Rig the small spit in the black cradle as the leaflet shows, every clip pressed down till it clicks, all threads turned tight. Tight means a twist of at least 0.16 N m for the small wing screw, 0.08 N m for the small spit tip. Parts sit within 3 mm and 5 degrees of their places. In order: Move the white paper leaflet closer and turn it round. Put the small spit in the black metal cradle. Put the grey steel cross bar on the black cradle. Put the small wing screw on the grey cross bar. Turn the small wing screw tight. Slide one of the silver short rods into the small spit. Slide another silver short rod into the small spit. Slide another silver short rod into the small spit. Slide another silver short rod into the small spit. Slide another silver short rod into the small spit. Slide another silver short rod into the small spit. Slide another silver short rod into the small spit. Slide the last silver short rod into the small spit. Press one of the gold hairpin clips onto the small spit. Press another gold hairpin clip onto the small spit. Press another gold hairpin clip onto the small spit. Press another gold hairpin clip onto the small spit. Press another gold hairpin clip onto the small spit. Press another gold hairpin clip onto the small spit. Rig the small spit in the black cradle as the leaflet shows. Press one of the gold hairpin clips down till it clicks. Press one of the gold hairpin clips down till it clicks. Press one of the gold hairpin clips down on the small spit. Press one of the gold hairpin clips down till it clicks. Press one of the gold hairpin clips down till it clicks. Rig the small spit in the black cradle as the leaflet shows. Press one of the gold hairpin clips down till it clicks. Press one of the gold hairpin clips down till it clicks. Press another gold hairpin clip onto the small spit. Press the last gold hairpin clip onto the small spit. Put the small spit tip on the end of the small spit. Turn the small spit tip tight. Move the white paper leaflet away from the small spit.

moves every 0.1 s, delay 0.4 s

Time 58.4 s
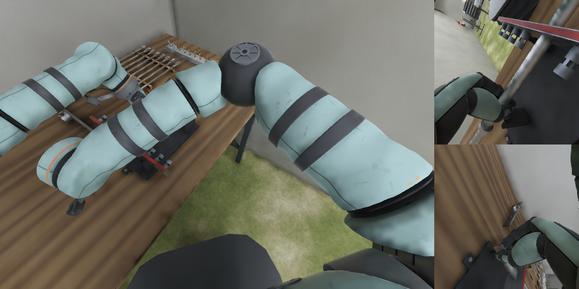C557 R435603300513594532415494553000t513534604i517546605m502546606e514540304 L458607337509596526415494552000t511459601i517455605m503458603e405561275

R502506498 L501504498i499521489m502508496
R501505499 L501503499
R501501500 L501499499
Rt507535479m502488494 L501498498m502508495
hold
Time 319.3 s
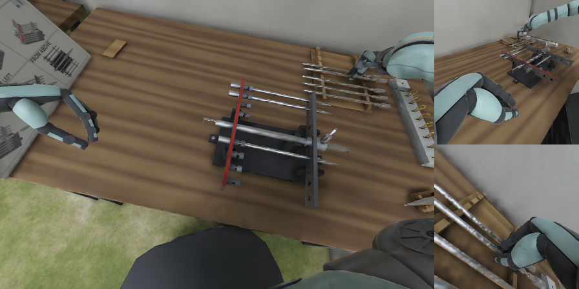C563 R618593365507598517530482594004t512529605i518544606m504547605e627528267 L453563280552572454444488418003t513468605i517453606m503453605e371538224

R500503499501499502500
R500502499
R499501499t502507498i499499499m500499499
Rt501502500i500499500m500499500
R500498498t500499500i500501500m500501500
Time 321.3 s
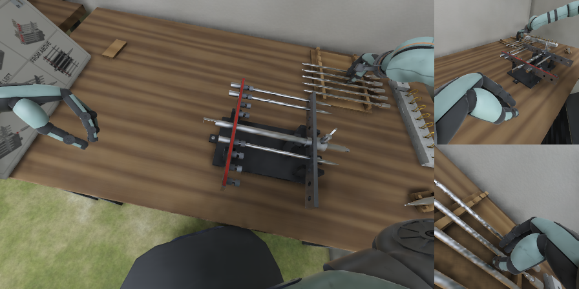C563 R618594365504598518529482594017t513524604i518554606m503554605e627529267 L453563280552572454444488418003t513468605i517453606m503453605e371538224

R498494499495496498500
R499496499
R500497499499499500500
hold
hold
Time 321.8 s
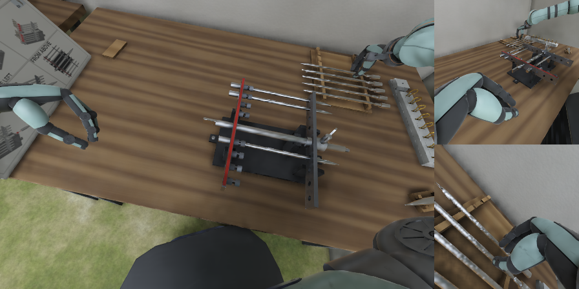C563 R618588364505600508520491598017t513524604i518554606m503554605e626528267 L453563280552572454444488418003t513468605i517453606m503453605e371538224

hold
R500494501
R501483506501501499500
R501469511502503498500
R501455515503504498500
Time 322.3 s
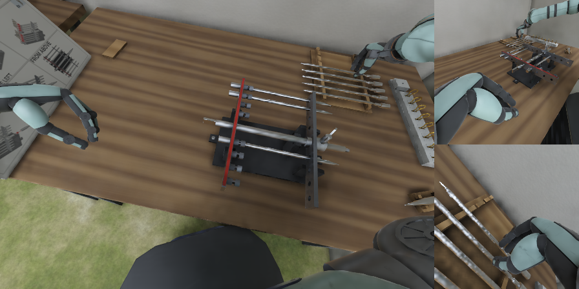C563 R618588364506600506518493598017t513524604i518554606m503554605e626528268 L453563280552572454444488418003t513468605i517453606m503453605e371538224

R501442516503504498500e493501515
R501432512502504498500e491498516
R499426506e489496519
R499425500500501500500e487493519
R498427493499500501500e486491518
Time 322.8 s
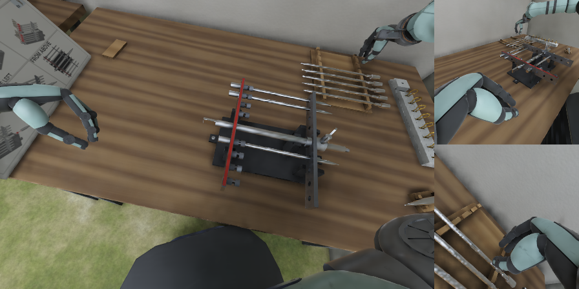C563 R619576369508599508521490597017t513524604i518554606m503554605e625529270 L453563280552572454444488418003t513468605i517453606m503453605e371538224

R497433486498498502500e485488518
R497441483498497501500e486486514 Le501498503
R497452483499496500500
R498463485499496500500
R500477488499498500500
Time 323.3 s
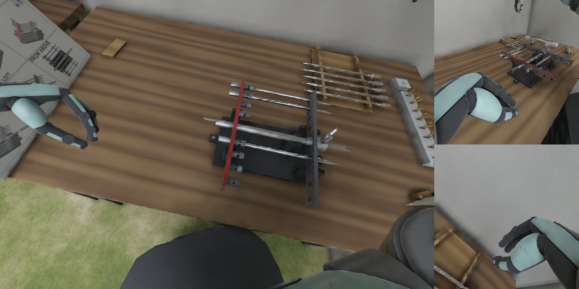C563 R619537372509599508525490596017t513524604i518554606m503554605e620525278 L453563280552572454444488418003t513468605i517453606m503453605e371538224

R499489494500499500500
hold
hold
hold
R500499498 L501499499
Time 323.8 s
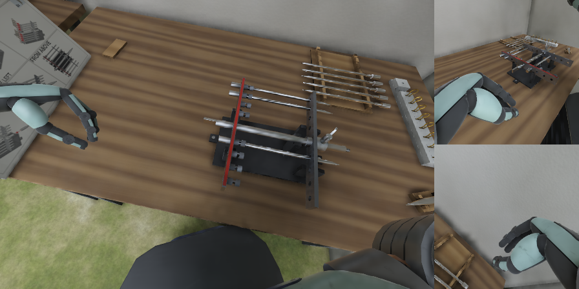C563 R618513364506600506519493598017t513524604i518554606m503554605e615518283 L453563280552572454444488418003t513468605i517453606m503453605e371537224

R500503498 L504505505499500500500
R500509498 L507511511497500499500
R500520499 L509514514497500499500
R500530499 L509513513498500499500
R500538498 L506507507
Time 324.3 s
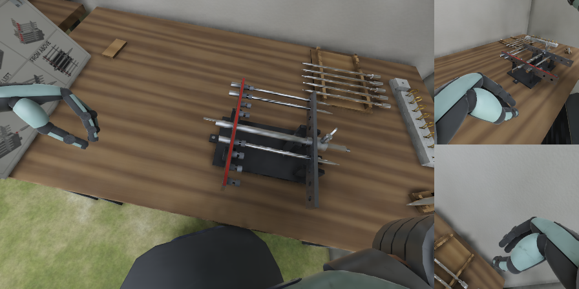C563 R618513364507600506518493598017t513524604i518554606m503554605e615518282 L454563281552572454444488418003t513468605i517453606m503453605e371537224

R500543497 L502501501500499500500
R500545497
R500546498
R499547499
R499547499
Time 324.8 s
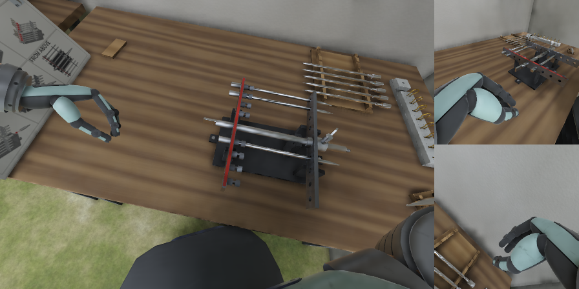C563 R618530364507600506519493598017t513524604i518554606m503554605e621521274 L458569287553569451444486419003t513468605i517453606m503453605e373544233

R500547499
R500546498
R500546498
R499545498
R499540499
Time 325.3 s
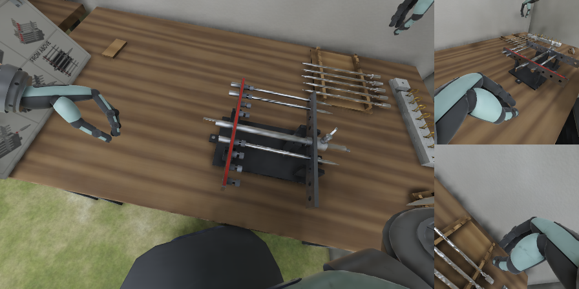C563 R618557364507600506519493598017t513524604i518554606m503554605e625520265 L458569287553569451444485418003t513468605i517453606m503453605e373544233

R500533499
R500522498
R499512498500500500500
R499504499
hold
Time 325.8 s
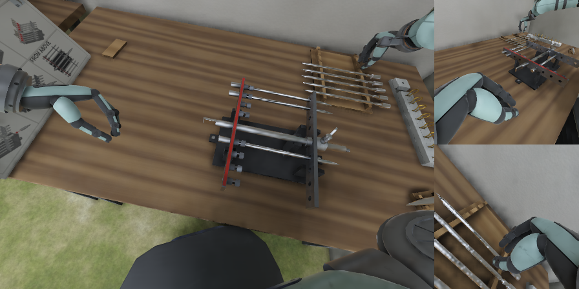C563 R618582364507600506518493598017t513524604i518554606m503554605e626524266 L458569287553569451444485418003t513468605i517453606m503453605e373544233

R500498499
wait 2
R500499499
R500502500
R500506500
R501510500
R501511500
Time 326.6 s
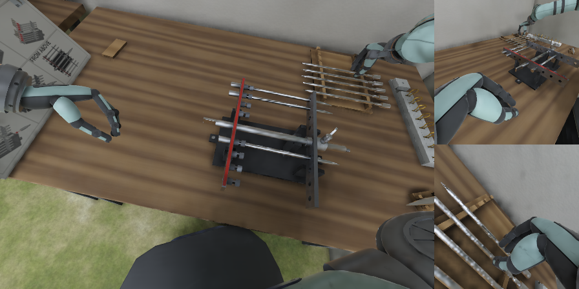C563 R618588364506600506518493598017t513524604i518554606m503554605e626526267 L458569287553569451444485418003t513468605i517453606m503453605e373544233

R500510499
R500507499
R500503499
R500500499
hold
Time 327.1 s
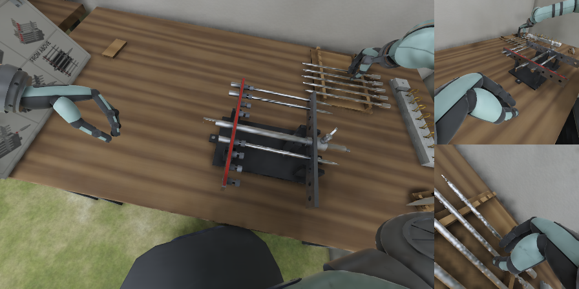C563 R618593364506600506518493598017t513524604i518554606m503554605e626528269 L458569287553569451444485418003t513468605i517453606m503453605e373544233

hold
Rt500505500i500494500m500495500
hold
Ri500494500m500495500
Rt500505500i500493500m500495500
Rt500504500i500494500m500495500
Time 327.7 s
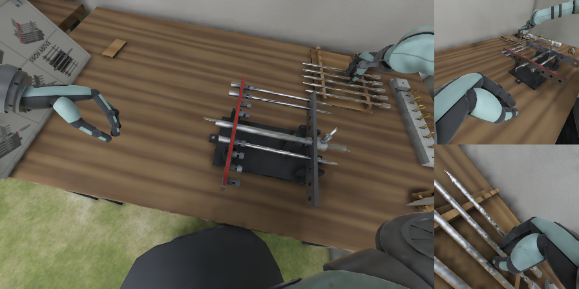C563 R618595364506600506518493598017t513524604i518554606m503554605e626530269 L458569287553569451444485418003t513468605i517453606m503453605e373544233

Rt500501500i500496499m500495500
Rt500503499i499495498m500499499
Rt500507497i499493497m500498498
hold
hold
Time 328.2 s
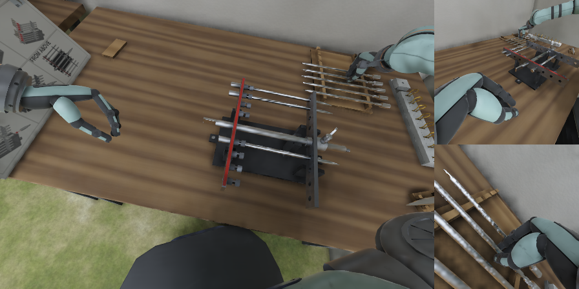C563 R618595364506600506518493598005t513530605i518547607m503547606e626530269 L458569287553569451444485418003t513468605i517453606m503453605e373544233

hold
R499495498
R499491498t501506499
R498484498
R497477498500499500500t501506499
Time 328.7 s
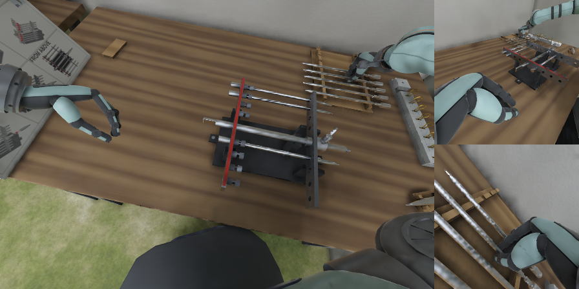C563 R618595364506600506518493598004t513530604i518546606m503547605e626530269 L458569287553569451444485418003t513468605i517453606m503453605e373543233

R494468498499496500500i499496498
R490461497499494500500i499496499m500499500
R485457496499491500500
R480457495499488500500
R473466493499484500500
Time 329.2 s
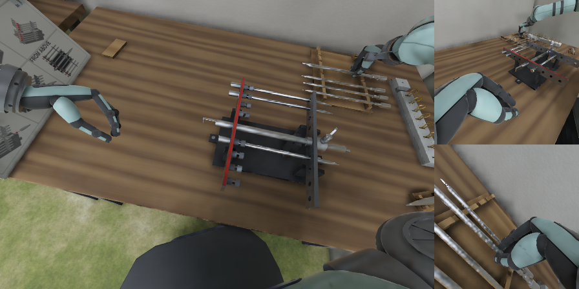C563 R617588364506600506517493598004t512529605i518545606m503547605e626527268 L458569287553569451444485418003t513468605i517453606m503453605e373543233

R465476491498480499500
R458487490497476499500
R454495490497473499500
R452498489498472498500
R450498488498471498500e495509517
